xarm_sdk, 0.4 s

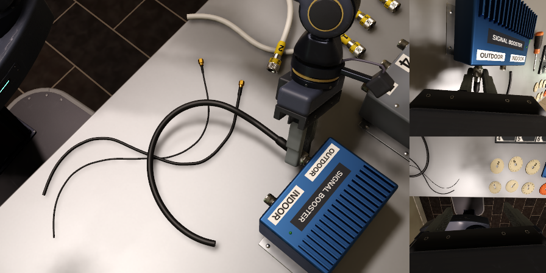R 375 -176 303, 0 0 -100, 0 -100 0, 110. L 652 229 44, 21 -56 -81, -8 -83 55, 19. Camera 753 -34 780, -29 26 -92, 81 58 -9
right.set_servo_cartesian([374.7, -176.4, 302.6, 179.9, 0.1, 0.0])
right.set_gripper_position(850)
left.set_servo_cartesian([651.8, 228.8, 44.1, 145.6, -12.5, 2.7])
left.set_gripper_position(148)

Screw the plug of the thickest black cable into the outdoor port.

right.set_servo_cartesian([375.2, -176.8, 302.6, 180.0, 0.0, 0.0])
left.set_servo_cartesian([651.3, 227.4, 42.0, 172.1, -14.5, -3.9])
left.set_gripper_position(1)
